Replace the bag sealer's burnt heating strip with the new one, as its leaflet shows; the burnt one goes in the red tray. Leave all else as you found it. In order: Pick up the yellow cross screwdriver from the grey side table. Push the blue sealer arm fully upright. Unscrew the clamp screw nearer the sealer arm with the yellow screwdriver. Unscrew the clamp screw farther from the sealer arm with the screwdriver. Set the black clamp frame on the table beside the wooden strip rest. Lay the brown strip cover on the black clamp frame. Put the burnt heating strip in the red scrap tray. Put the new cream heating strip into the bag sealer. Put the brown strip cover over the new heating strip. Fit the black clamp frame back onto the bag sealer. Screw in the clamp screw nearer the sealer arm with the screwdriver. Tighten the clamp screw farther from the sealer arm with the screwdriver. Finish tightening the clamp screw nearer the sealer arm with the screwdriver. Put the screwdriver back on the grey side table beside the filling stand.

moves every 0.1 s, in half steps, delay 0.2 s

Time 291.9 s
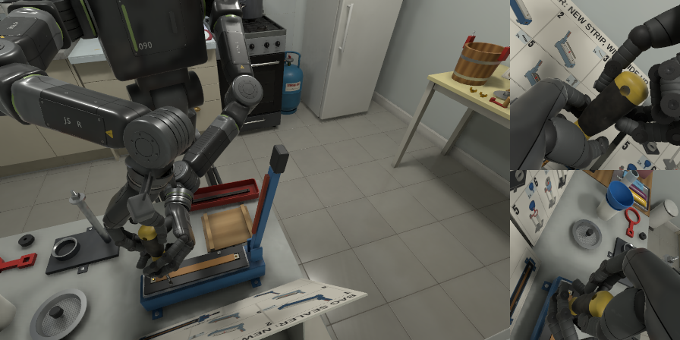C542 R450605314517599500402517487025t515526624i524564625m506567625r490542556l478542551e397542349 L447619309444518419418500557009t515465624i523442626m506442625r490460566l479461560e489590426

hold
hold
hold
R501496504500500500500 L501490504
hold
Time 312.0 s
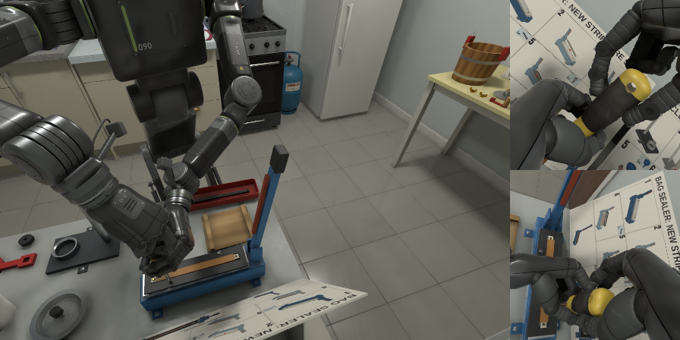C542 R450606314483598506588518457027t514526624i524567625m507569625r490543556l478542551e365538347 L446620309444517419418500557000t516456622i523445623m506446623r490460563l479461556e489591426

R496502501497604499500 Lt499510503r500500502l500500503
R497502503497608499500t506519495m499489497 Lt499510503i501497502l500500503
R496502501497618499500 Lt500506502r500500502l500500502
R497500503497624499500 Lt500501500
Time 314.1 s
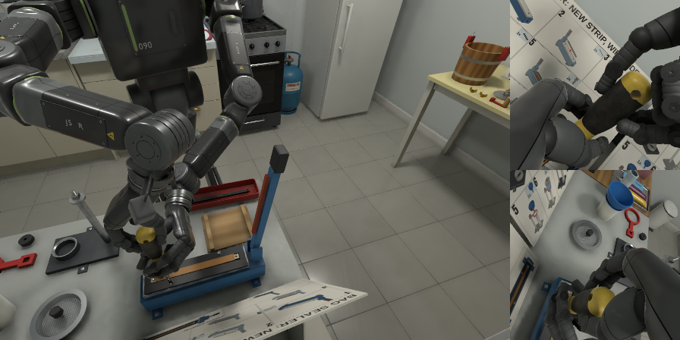C542 R450606314516599500402516487026t516526624i524568625m506568625r490543556l478542551e397542349 L447620309444517419418500557009t515465625i524442626m506442625r490460566l479461560e489590426

hold
hold
R501496502500500500500
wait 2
R501498504
Rt500512497i499494498m500494498
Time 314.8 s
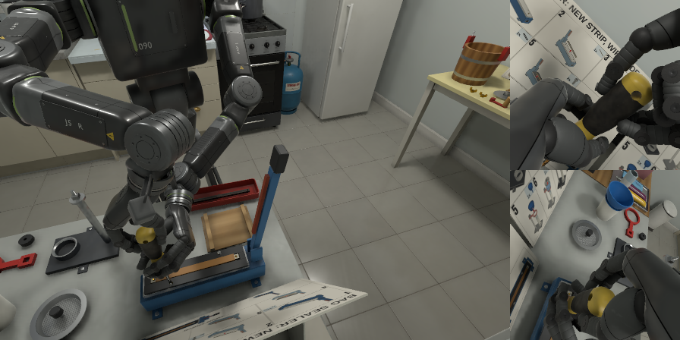C542 R450606314516599500402516487026t516526624i524568625m506568625r490543556l478542551e397542349 L447620309444517419418500557009t515465625i524442626m506442625r490460566l479461560e489590426

R501500504500498500500t500502500i500499500m500499500
R501502502t500499500i500501500m500501500
R501502502500498500500t500499500i500502500m500502500
R501502502500496500500t500499500i500502500m500503500
R501500502500494500500t500498500i500503500m500503500
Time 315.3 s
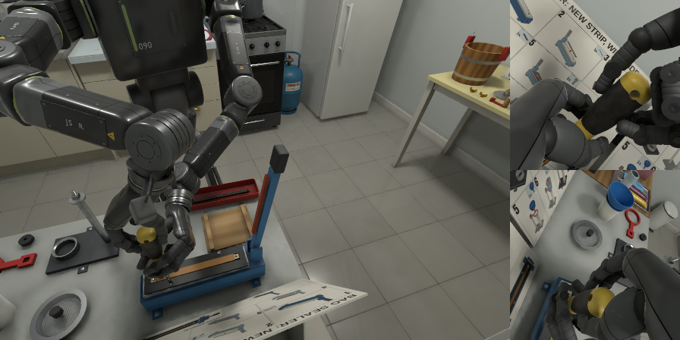C542 R450606314516599500402516487030t515524625i524569625m506569625r490543556l478542551e397543349 L447620309444517419418500557009t515465625i524442626m506442625r490460566l479461560e489590426

R501496502500490500500t500493500i500507500m500507500r500498502l500499502
R501494504500480500500t500488500i500512500m500512500r500499504
R501492504500458500500t500489500i500511500m500511500r500497505l501498505
R501490502501424502500r500499506l501497504
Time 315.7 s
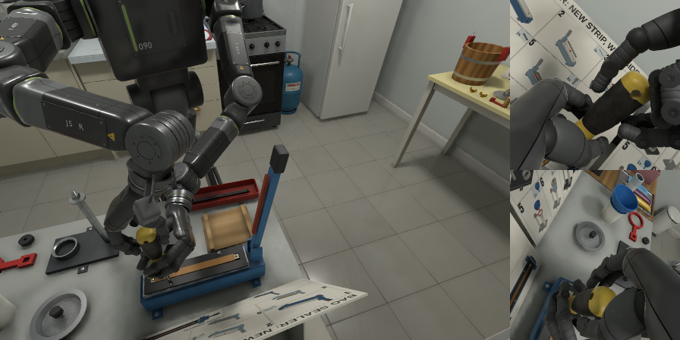C542 R450606314516599502404516479044t515518625i524577625m506577625r490541558l478542552e396542349 L447620309444517419418500557009t515465625i524442626m506442625r490460566l479461560e489590426

R503486501501394504500r500500504l501498505e444472490
R503480503499380504500r500500504l501499504e438466490
R506476505499380504500t500499500l500500503e432470492
R506474505502378506500r500500502e434474496
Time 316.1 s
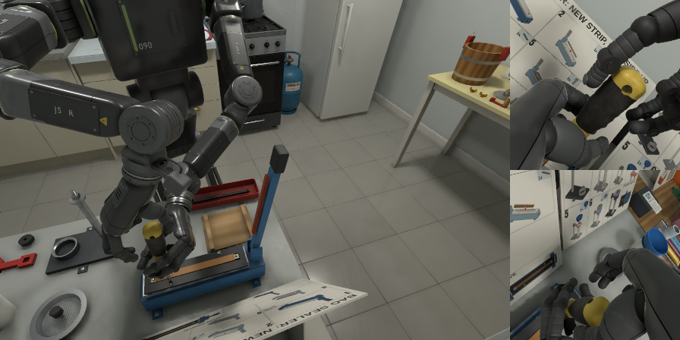C542 R450604314508599511443514419058t515511625i524583625m506583625r490540564l479539559e387538347 L447620309444517419418500557009t515465625i524442626m506442625r490460566l479461560e489590426

R506476505502378506500e432482498
R506482505504380505500r500500501e435488501
R506486506503382503500
R506492505503384503500
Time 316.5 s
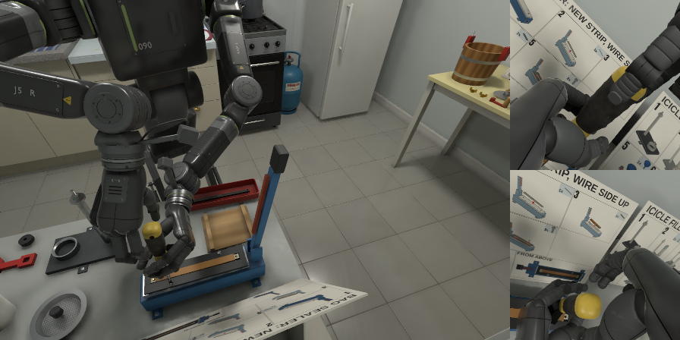C542 R451600315495599514512515402058t515510625i524583625m506583625r490540566l478539559e373533346 L447620309444517419418500557009t515465625i524442626m506442625r490460566l479461560e489590426

R504496505503390503500
R501498504503394503500
R503496503505398503500e490512501
R501498504503398503500
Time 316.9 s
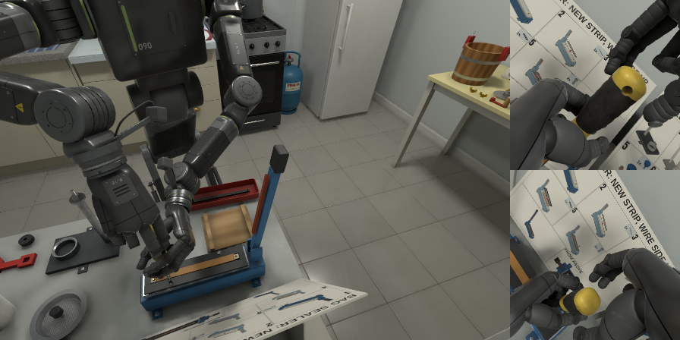C542 R451599315483598507577518439058t515510625i524583625m506583625r490540566l478539559e365535347 L447620309444517419418500557009t515465625i524442626m506442625r490460566l479461560e489590426

R504496505503398503500
R500500506503398503500
R499498504503392503500
R500498506503384503500e566516496
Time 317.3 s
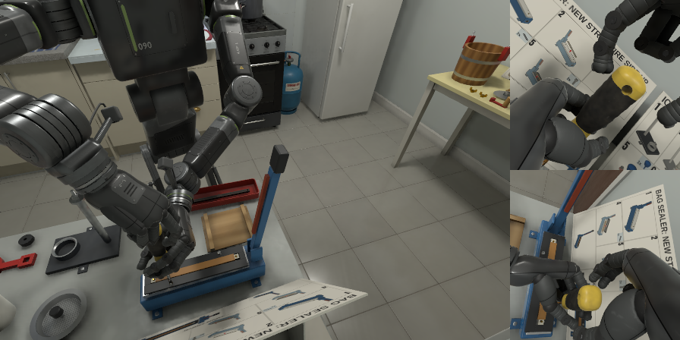C542 R451599315479598494597521512058t515510625i524583625m506583625r490540566l478539559e368539346 L447620309444517419418500557009t515465625i524442626m506442625r490460566l479461560e489590426

R500498506504382505500
R499496504504378505500
R497498505504378505500
R497498505504378505500e601496514
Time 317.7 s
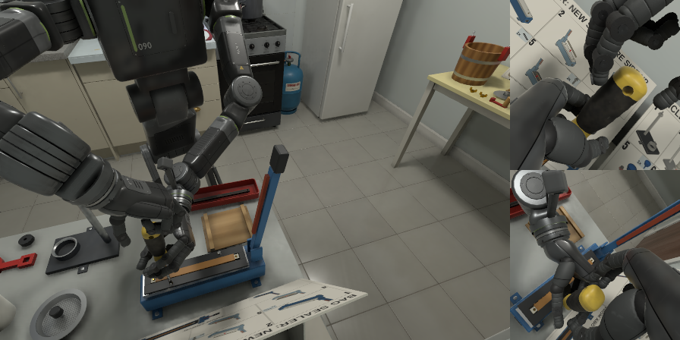C542 R451599315485597483565522573058t515510625i524583625m506583625r490540566l478539559e383542346 L447620309444517419418500557009t515465625i524442626m506442625r490460566l479461560e489590426

R497498505504378505500
R497494503502392506500
R497496503501434504500
hold
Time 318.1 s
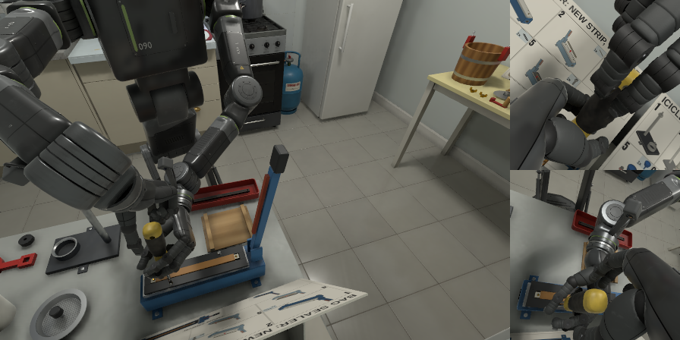C542 R451599315499598480491520598058t515510625i524583625m506583625r490540566l478539559e400542349 L447620309444517419418500557009t515465625i524442626m506442625r490460566l479461560e489590426

R499498503499496503500
hold
hold
R501504508496496501500t500501500i500498500m500499500
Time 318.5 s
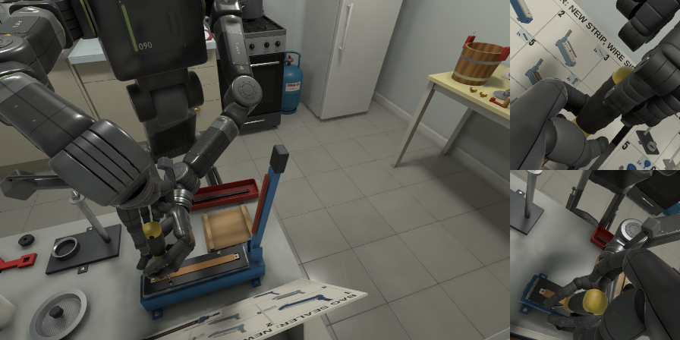C542 R451599315500598480480520596058t515510625i524583625m506583625r490540566l478539559e402541350 L447620309444517419418500557009t515465625i524442626m506442625r490460566l479461560e489590426

R502510512494494502500t500505500i500495500m500495500
R499516511i500495500
R500516506t500504500i500495500m500495500
R499514503t500504500i500495500m500495500
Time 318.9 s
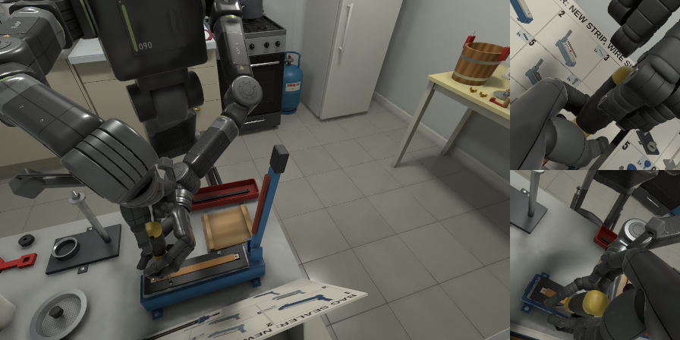C542 R451602316500597477477522595050t515514625i524579625m506579625r490540566l478539559e400542350 L447620309444517419418500557009t515465625i524442626m506442625r490460566l479461560e489590426

R501510502498502501500t500504500i500495500m500495500
R501506504t500504500i500495500m500495500
R501502504500502500500t500504500i500496500m500495500
Rt500505500i500496500m500495500
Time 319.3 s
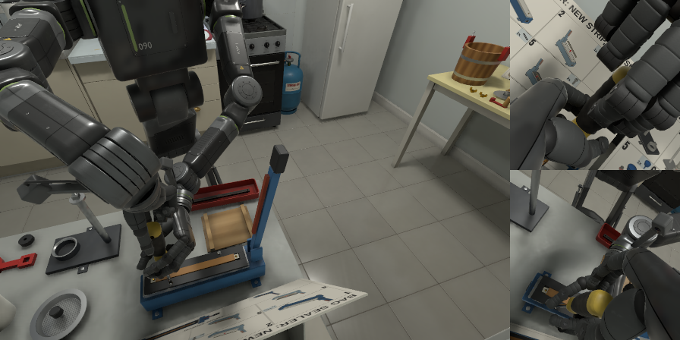C542 R451604316500597476478523595041t515518625i524573625m506574625r490540566l478539559e401544350 L447620309444517419418500557009t515465625i524442626m506442625r490460566l479461560e489590426

R499498504499502498500t500505500i500496500m500495500
R499498504t500505500i500496500m500495500
R499498503500510500500t500505500i500496500m500495500
R500496500501550497500t499505500i500496500m500495500e484500495
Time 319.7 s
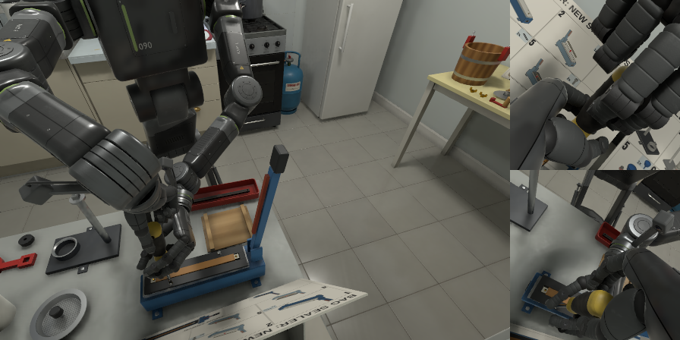C542 R451604316500597477479523595030t516523625i524568625m506568625r490540566l478539559e400544350 L447620309444517419418500557009t515465625i524442626m506442625r490460566l479461560e489590426

R501498497500594494500t499500499i500496500m500500499
R498498492499620492500i500496500m500500499
R498500492501626491500i500496500e410506488
R498502494499626492500t500501500i500495500e405500490
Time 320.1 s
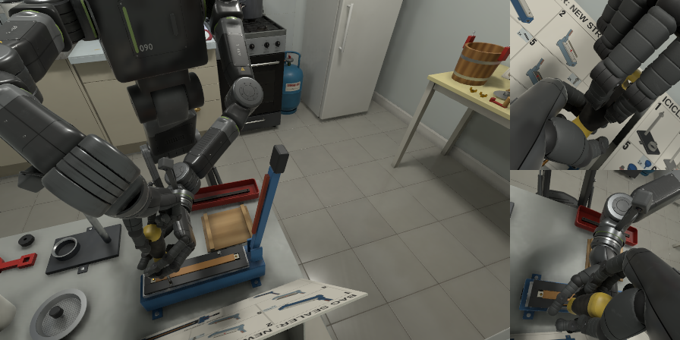C542 R451605315491597479530523593027t515523624i524564625m506567625r490540566l478539559e391545348 L447620309444517419418500557009t515465625i524442626m506442625r490460566l479461560e490591426

R499504498500626494500t501506499i500499499m500498499
R500504500499620496500t502514497i499497498m500495498r500500498l501501498
R500502500499616496500t503522494i498494497m500492497r500500497e430486503
R503502501497606497500i498492498l501501497
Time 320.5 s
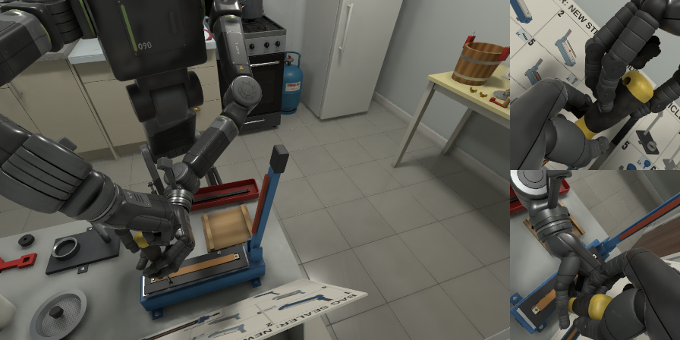C542 R450605314481598492590521537025t514524624i524562625m506566625r490540566l478539559e374544346 L447620309444517419418500557009t515465625i524441626m506442625r490460566l479461560e489590426

R500502500497600497500t502519495m499491497r500500497
R500502500497598497500r500500497l500500498
R498502501497598497500l500500498
R499502503497596499500r500500497l500500498
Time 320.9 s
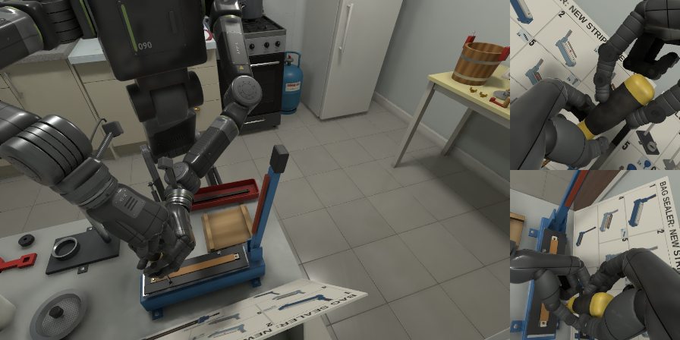C542 R450605314482598504593519468023t515526624i523562625m506566625r490540562l479540556e365540347 L447620309444517419418500557009t515465625i524441626m506442625r490460566l479461560e489590426

R498502501497600499500
R498502501497606499500r500501497l500501498
R496502501497614499500e542496495
R497502503498622501500
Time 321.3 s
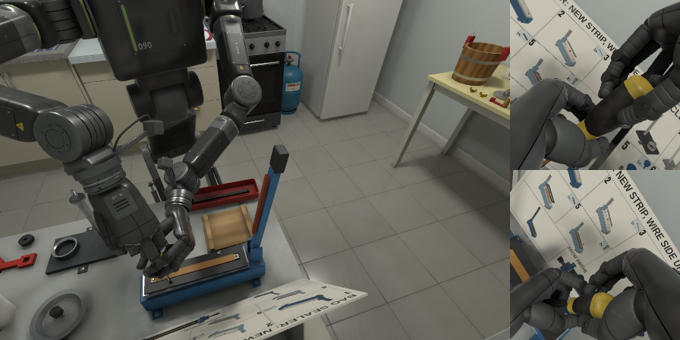C542 R450605314492599514543516411023t514526624i523562625m506566625r490541558l478541553e367538346 L447620309444517419418500557010t515466625i524441626m506442625r490460566l479461560e489590426

R497502503498624501500r500501498l500501498 Lt501498499
R497502505498626501500e576510501
R495502506498626501500 Lt501497499
R496502508498626501500i499491497r500502499
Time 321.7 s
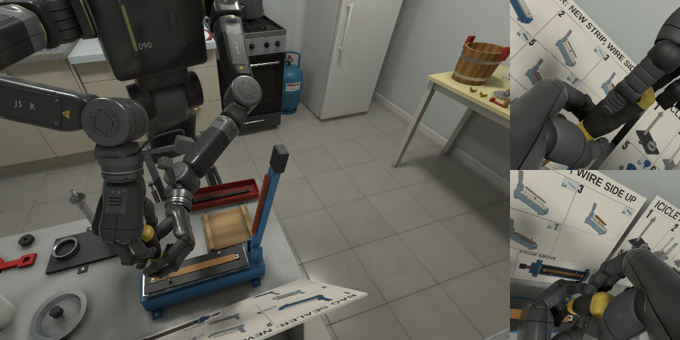C542 R451605314505599515472516405023t514526624i523562625m506566625r490542556l478542551e379539346 L447620309444517419418500557010t515466624i524441626m506442625r490460566l479461560e489590426

R496502508498626501500e574522510 Lt500498500
R497502509500626500500 Le499498498
R499500509500608500500
R500500506500564500500 L501492502500500500500
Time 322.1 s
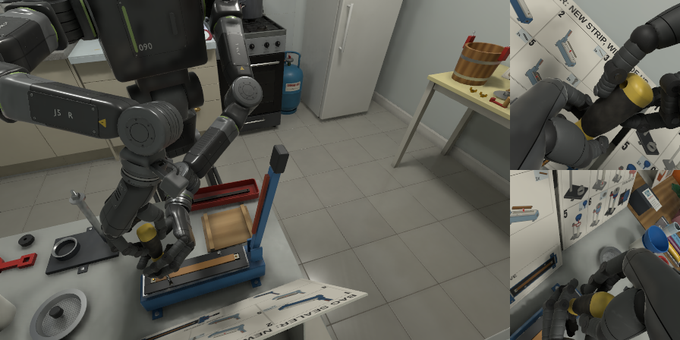C542 R450605314516599504410516460023t515526624i524562625m506566625r490543556l478542551e393542348 L447621309444517419417500556008t515464624i524441626m506442625r490460566l479461560e490592426

hold
R497500505
hold
Rt501516496i499493498m500493497
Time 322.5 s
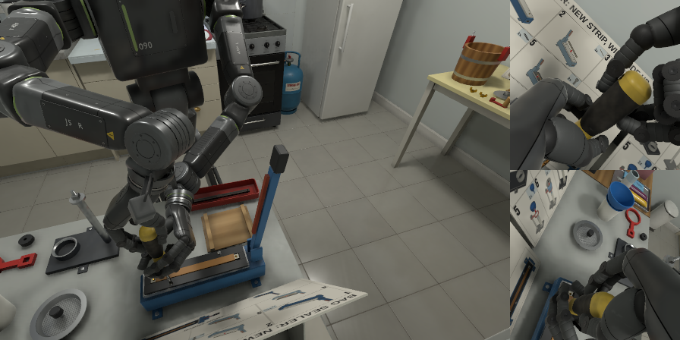C542 R450605314516599499402516487023t515526624i524562625m506566625r490543556l478542551e397543349 L447620309444517419417500556007t515464624i524441626m506442625r490460566l479461560e489590426

Rt500507499i500497499m500497499 Lt499500500
R501502504t500499500i500501500m500501500
Rt500499500 Lt499501500
R499502504501496502500t500499500i500502500m500502500
R499500504501494502500t500499500i500503500m500503500
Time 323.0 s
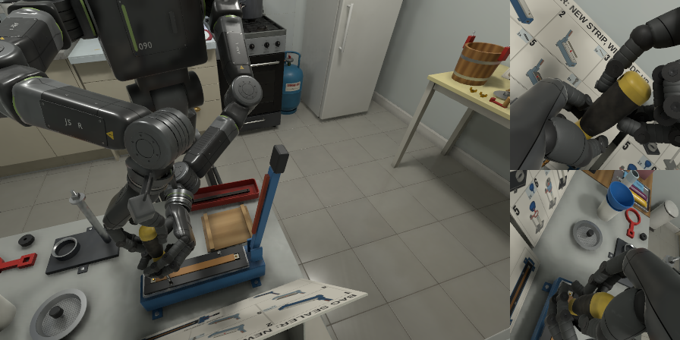C542 R450606314516599499402516487026t514524624i524563625m506567625r490543556l478542551e397543349 L447620309444517419417500556008t515464624i524441626m506442625r490460566l479461560e489590426

R501498504500492500500t500496500i500505500m500505500
R501496502500486500500t501490500i500513500m500510500r500499502l500500503
R501494502500472500500t501486500i500517500m500513500r500498506l501498505 Lt501500500
R501490502501440502500t500491500r500498504l501497505
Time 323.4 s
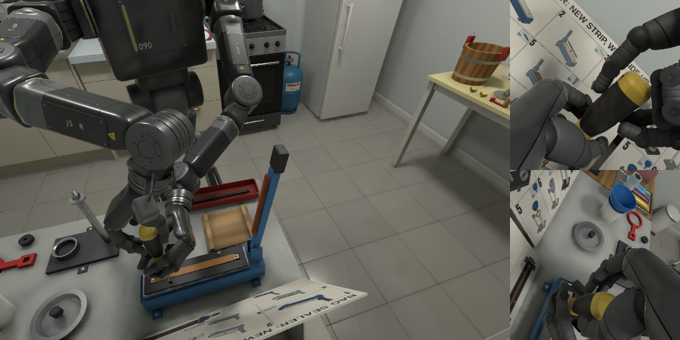C542 R450606314516599501403516481036t514519624i524569625m506573625r490543556l478542551e396543349 L447620309444517419417500556009t514465624i524441626m506442625r490460566l479461560e489590426

R503488501501406504500t500496500i500507500r500498506l501498504
R504482501501386504500m501502500r500499505l500500503
R506480505501380504500l500500502e434472491
R506478505501380504500l500500502e433472494
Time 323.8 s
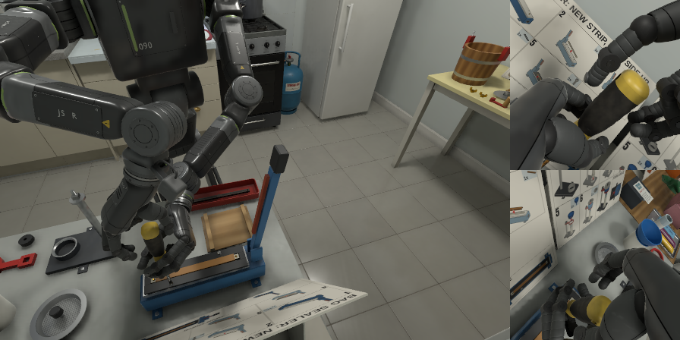C542 R450604314510599510435514425057t515510624i524583625m506583625r490540564l479540558e388540347 L447620309444517419417500556009t515465624i524441626m506442625r490460566l479461560e489590426

R506478506502380506500r500500501e432476496
R506480506502380506500e433486500
R506484506504378505500e435492501
R504488505503382503500e442498504 L501498502
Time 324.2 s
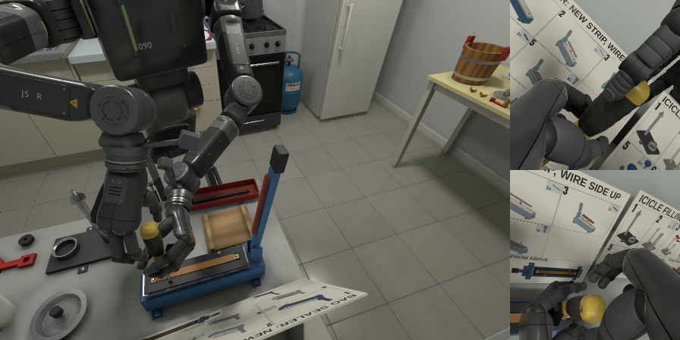C542 R451600315495599514512514402057t515511624i524583625m507583625r490540566l479539559e375535346 L447620309444517419417500556009t515465624i524441626m506442625r490460566l479461560e489590426

R503494503503386503500e455504504
R503496503503392503500
R503498503505396503500
R504498505505398503500
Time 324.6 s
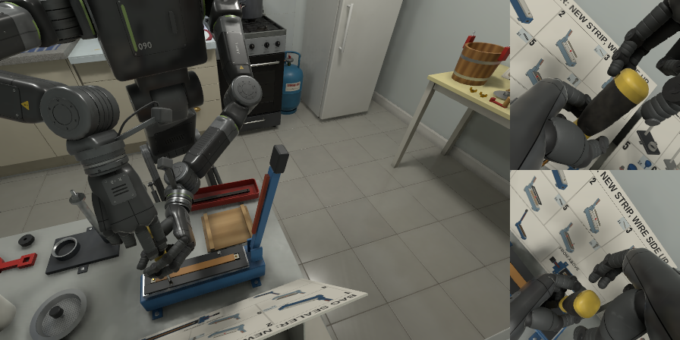C542 R451599315483598507577518438057t515511624i524583625m507583625r490540566l479539559e366535346 L447620309444517419417500556009t515465624i524441626m506442625r490460566l479461560e489590426

R502498506503398503500
R502498506503398503500
R499498504503394503500
R500498506503388503500e558516496
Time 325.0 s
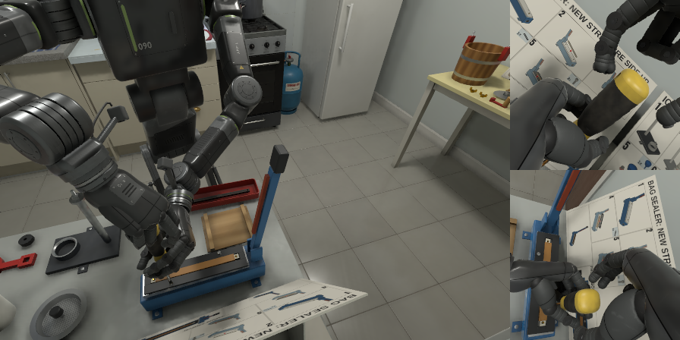C542 R451599315479598498598521494057t515511624i524583625m507583625r490540566l479539559e367540346 L447620309444517419417500556009t515465624i524441626m506442625r490460566l479461560e489590426

R500498506503382503500
R499496504504380505500
R499498504504380505500
R497498505504378505500e600496512
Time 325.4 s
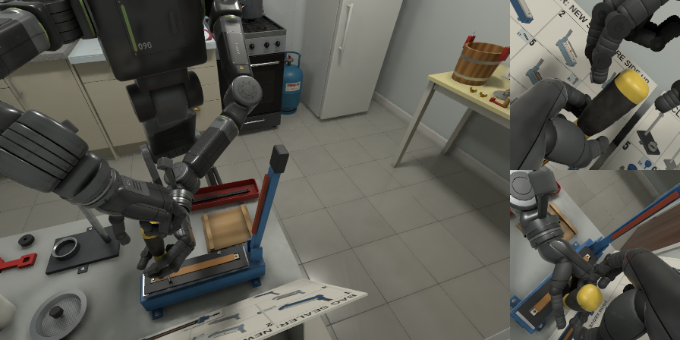C542 R451599315485598484565522573057t515511624i524583625m507583625r490540566l479539559e380543346 L447620309444517419417500556009t515465624i524441626m506442625r490460566l479461560e489590426

R497498505504378505500
R497494503502380506500
R497496503502412506500
R497496503499456504500
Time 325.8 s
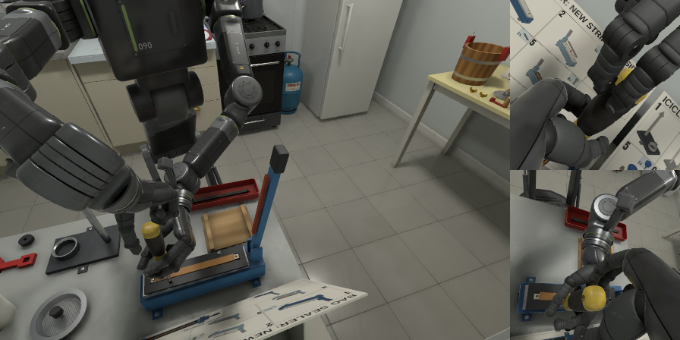C542 R451599315499598479490520597057t515511624i524583625m507583625r490540566l479539559e398542349 L447620309444517419417500556009t515465624i524441626m506442625r490460566l479461560e489590426

R497498503499488503500
hold
hold
hold
